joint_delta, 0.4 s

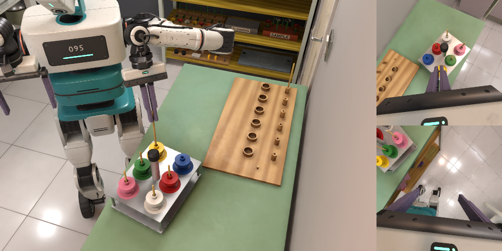R joints 131 41 -96 113 -53 98 -107, 341 -151 316, 0 0 -100, 0 -100 0, 128. L joints 99 53 -70 129 88 -105 81, 417 213 264, 40 5 -91, 13 -99 0, 5. Torso joints 398. Base. Camera 1232 155 1055, -68 14 -72, 21 98 -1

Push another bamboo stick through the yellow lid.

R499500500501499499500500 L453528435544422565517495 B500500500
